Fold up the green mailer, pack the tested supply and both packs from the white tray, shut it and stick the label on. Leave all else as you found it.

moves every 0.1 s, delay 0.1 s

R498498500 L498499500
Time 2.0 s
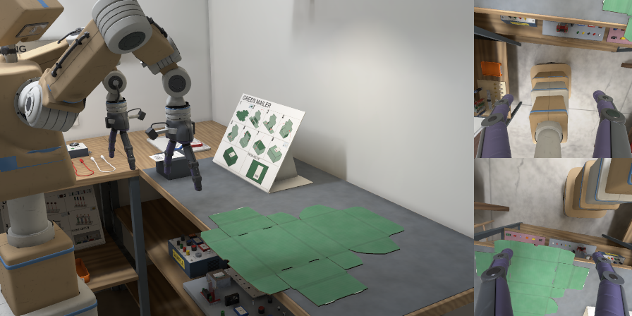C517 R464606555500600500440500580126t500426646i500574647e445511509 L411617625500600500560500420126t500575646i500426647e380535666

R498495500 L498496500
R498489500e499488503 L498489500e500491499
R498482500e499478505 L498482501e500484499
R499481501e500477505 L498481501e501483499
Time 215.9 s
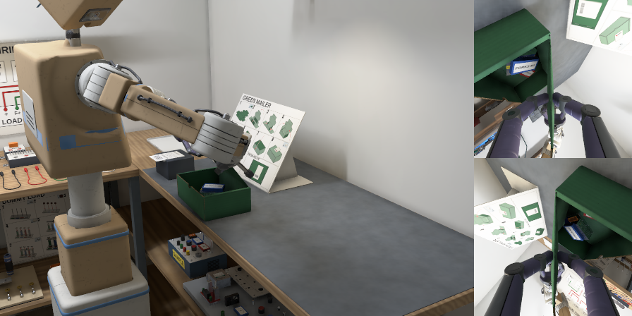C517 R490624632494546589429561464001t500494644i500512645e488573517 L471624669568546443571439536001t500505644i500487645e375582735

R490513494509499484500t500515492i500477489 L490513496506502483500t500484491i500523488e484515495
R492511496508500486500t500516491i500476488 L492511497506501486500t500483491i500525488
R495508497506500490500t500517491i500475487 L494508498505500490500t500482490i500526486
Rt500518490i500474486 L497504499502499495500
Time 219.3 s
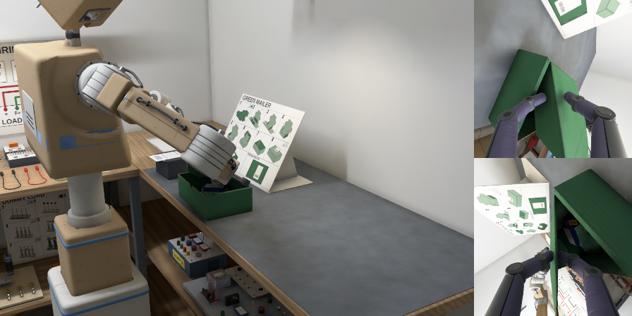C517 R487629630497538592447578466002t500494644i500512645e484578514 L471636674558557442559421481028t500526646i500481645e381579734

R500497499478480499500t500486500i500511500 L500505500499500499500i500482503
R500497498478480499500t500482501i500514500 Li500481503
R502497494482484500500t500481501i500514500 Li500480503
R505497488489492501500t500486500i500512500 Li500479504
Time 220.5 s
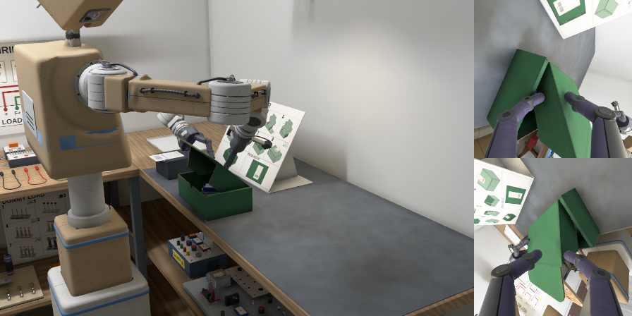C517 R492613622470572563472556422035t500474646i500526647e495553526 L471636674558556441559421482032t500527646i500478646e380579734

R475468531495490483500
R474475531494489483500 Li500474502
R471484531494488484500 Li500474502
R467493533494488484500 Li500473502
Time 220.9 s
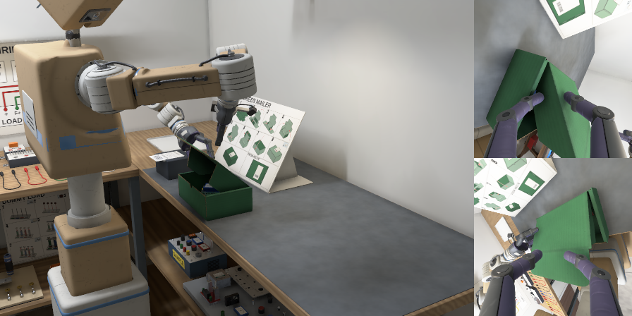C517 R483600634480582554497554416034t500475646i500526647e498541542 L471636673558556441558421482032t500526646i500477647e381579734

R464500533493488485500 Li500473501
R463502534492487485500e482475567 Li500472501
R468502530493489487500
R475501522495492490500 Li500472501
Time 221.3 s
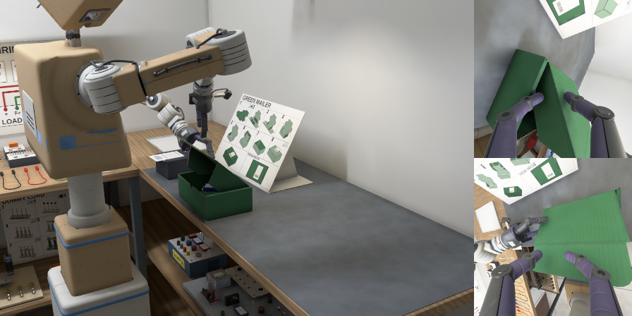C517 R468600648490590542525543413034t500475646i500526647e494531569 L471636673558556441558421482032t500526646i500477647e381579734

R485500512497495494500 L498508499
Lt500499499i500472501
R499499499 Li500471501
hold
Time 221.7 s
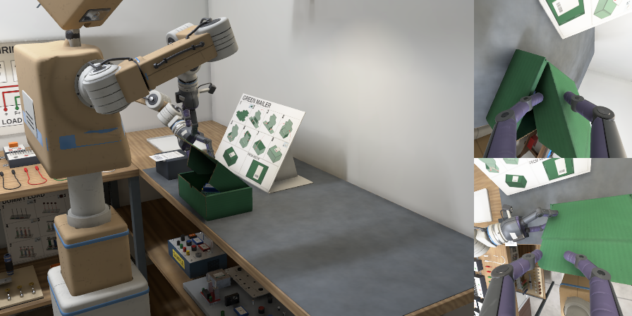C517 R461601654497593536536534413034t500475646i500526647e487527582 L471635674558556441558421482033t500526646i500476646e381579734

hold
hold
hold
R501499499 Lt500499500i500471501
hold
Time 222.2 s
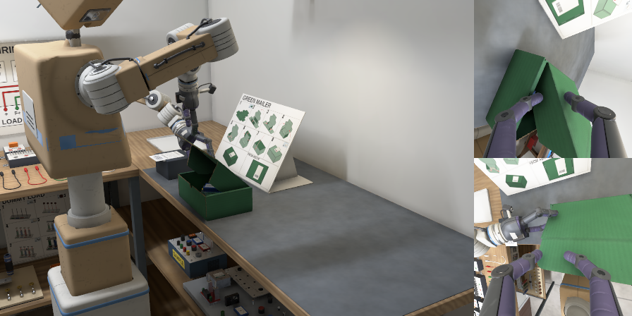C517 R461601654497593536536535413034t500475646i500526647e487527582 L471635674558556441558421482034t500526646i500476647e381579734

hold
hold
R500501494
R499504489
R492513486 Li500470501
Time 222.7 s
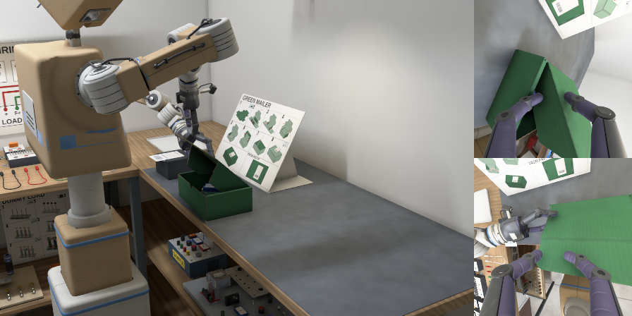C517 R461601654497593536536535413034t500475646i500526647e487527581 L471635674558556441558421482034t500526646i500476647e381579734

R485522484
R479528485
R477531487
R479532489
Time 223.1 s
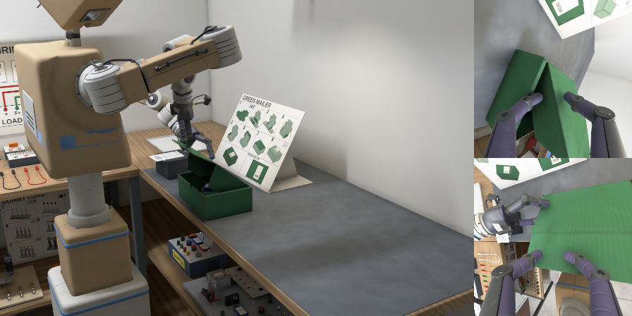C517 R456610648497593536536535413033t500475646i500525647e489532581 L471635674558556441558421482033t500525646i500476647e381579734

R483530491i500501500 Lt500501500
R488526493501500499500
R490525494501499498500
R493522496502499497500 Li500470501
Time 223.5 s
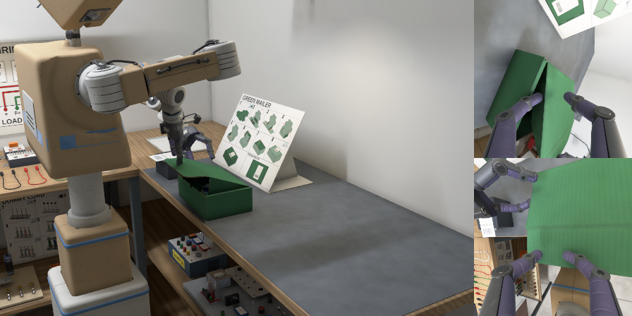C517 R449623644497593537536535414032t500475646i500524646e489541585 L471635674558556441558421482034t500526646i500475647e381579734

R495520498503499495500i500503501 Li500470501
R498519499504499492500i500504501
R501519500504499490500i500505502
R504518502505499489500i500506502 Li500472500
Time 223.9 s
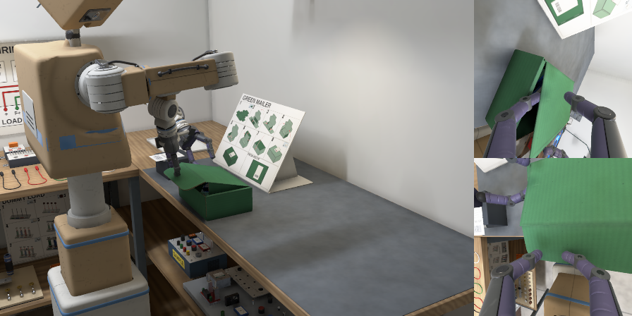C517 R447633643506591541541535416030t500475646i500521645e486549592 L472635673558556441558421482037t500526646i500473648e381579734

R506516503505499489500i500508503 Li500473499
R508512503505499490500
R509508504504499490500i500509503 Li500474499
R510502504503499492500i500509503 Li500474500
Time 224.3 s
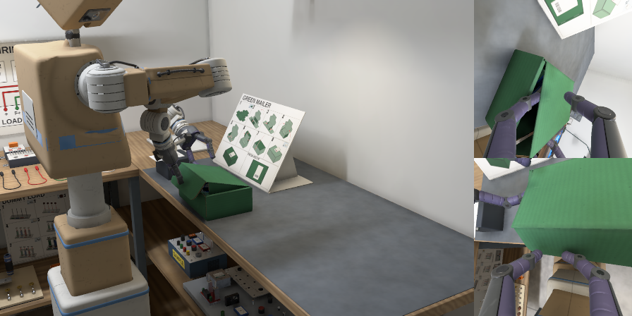C517 R449638644517587547547535419031t500475646i500522645e482553596 L471635673558556441558421482036t500526646i500474648e381579734

R510495503503499495500i500509503 Li500474500
R510488502502500497500i500509502
R509483502
R510481503500500499500
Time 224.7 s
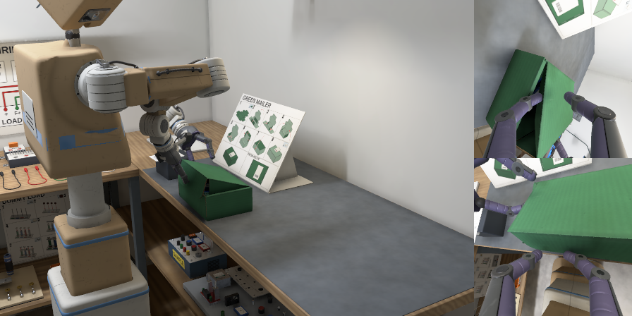C517 R453637646523583550551534421034t500475646i500525647e481552597 L471635674558556441558421482034t500526646i500476647e381579734

R511481504e505481495
R511483504500500499500e504484494
R511486504501500498500i500505501 Li500472501
R511491503501500496500i500504501
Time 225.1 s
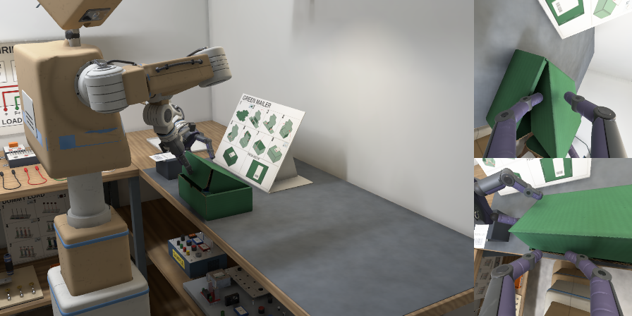C517 R456630648523583550551534421036t500475646i500527647e483545595 L471635674558556441558421482034t500526646i500476646e381579734

R510496503502499495500 L498508499502500501500
R507501502502499495500i500503501 L498508497508501501500i500471501
R505504501502500496500 L498508495515503502500
R503506500i500501500 L498507494519505503500
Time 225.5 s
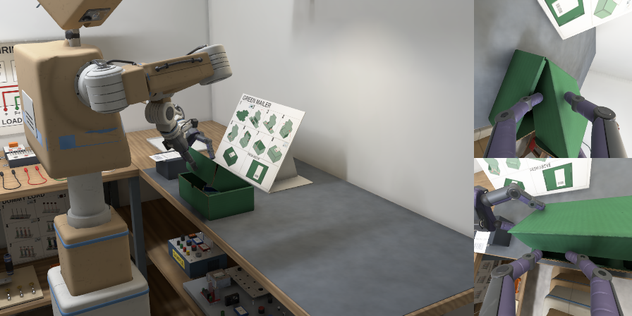C517 R459628649527581552553532422037t500475646i500528647e482544595 L471636673558559444558422478034t500526646i500476646e382578734

R502506500 L498507493521506503500
R501506499i500501500 L498507493521507503500i500484502
R500505500i500500501 L497507494520507503500t500494499i500505499
R500503500i500500501 L497507495518507503500i500509498
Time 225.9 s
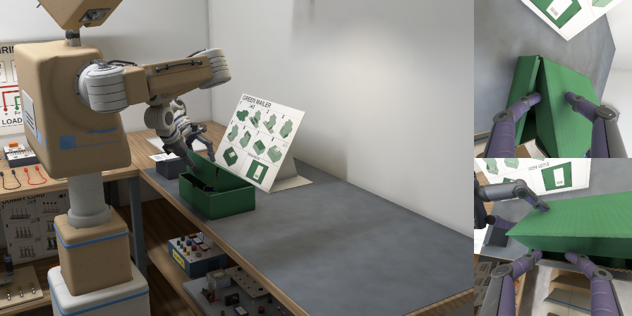C517 R459632649528580553554532422036t500475646i500528647e482547596 L472636671552575459558434452038t500527646i500472646e392572732

Ri500499500 L497506495515506503500i500509498
R500498499i500498499 L498503496510504502500i500505499
R499498499i500497499 Li500504499
Ri500496499 L497502497503502501500
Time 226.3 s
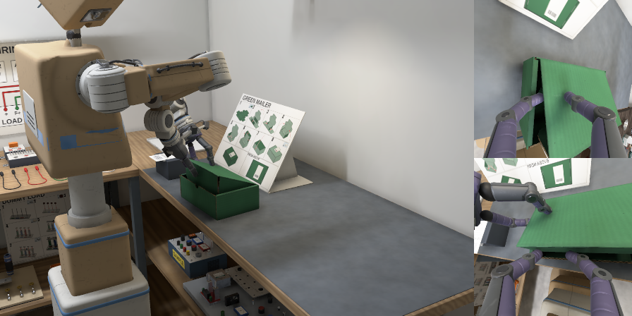C517 R459633649528580553554532422037t500475646i500528647e481548597 L472637671547584472556447436032t500526646i500478646e401567728

hold
Ri500495499
Ri500495499 Lt500496499i500503499
Ri500494499 L499499499500500500500t500498500i500501500
R501497500
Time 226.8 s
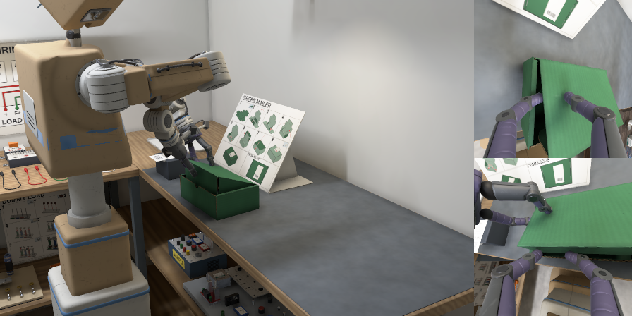C517 R459633649528580553554532422036t500475646i500527647e481548597 L471637670546584472555448435032t500526646i500477646e401567727

hold
Ri500497500
L499499499500500500500
hold
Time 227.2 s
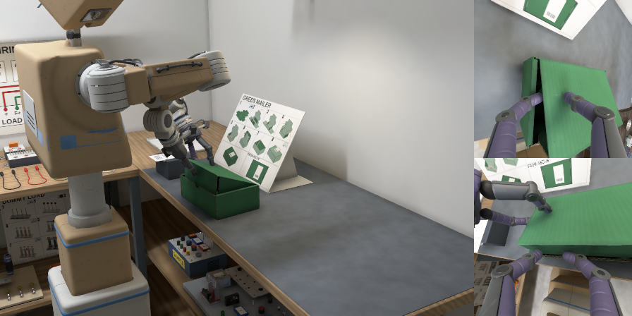C517 R459633649529580553554532422032t500475646i500524646e481548597 L472637671547584472555447435032t500525646i500477646e401567728

Ri500499500 Lt500498499
Ri500500501 L499499498
hold
R499497498499499500500i500501501 Lt500499500i500501500
R496495494495499500500e496487502 Lt500501501i500499500
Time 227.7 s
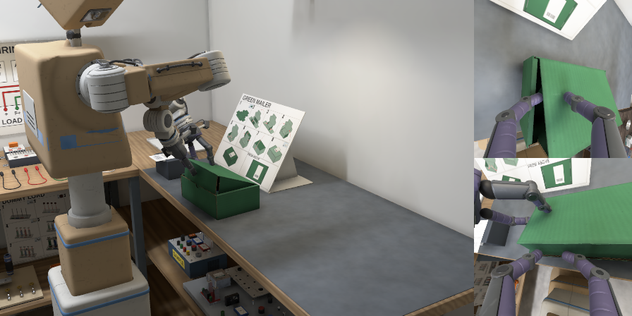C517 R458633649528580553554532422031t500475646i500523646e481548597 L472637671547584472555447435032t500525645i500476646e400567728

R494492489492500501500i500502500e493478505 L499500498501499501500t500503501i500498500
R493489484490500503500e496477501 L498501499501498502500t500503500i500498500
R497486481488499504500e502476492 L498500500501496501500
R504483480487499504500i500501500e504469486 L499497502500492501500
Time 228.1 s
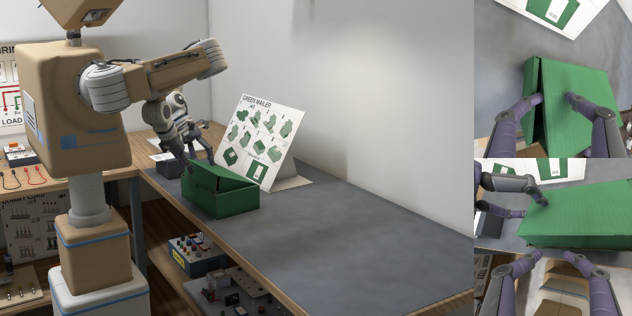C517 R456630644526587542554523419033t500475646i500524647e479541599 L471637671547584473557448437035t500528646i500477646e401567727

R509480479487499503500e506470482 L497497506498492500500i500496501
R511477479488499503500e508473478 L494498510495494498500
R514478482490500503500 L491501511494496498500
R519480484491500503500 L490504510494497498500i500497500
